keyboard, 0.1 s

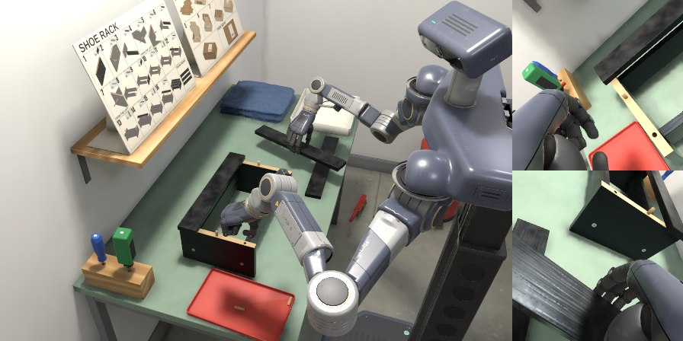R 183 1000 1422, 0 100 0, -64 1 -77, 53, tips 16 13 125, 22 81 125, 4 82 125, -12 82 121, -27 77 109. L -40 870 830, 2 100 -2, 91 -3 -42, 7, tips 17 -31 107, 18 -63 108, 6 -44 74, -10 -40 66, -21 -39 59. Base. Camera 1093, 0 62 79, 100 0 0

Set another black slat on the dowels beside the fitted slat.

R> a3 r12 s4 e1 x15
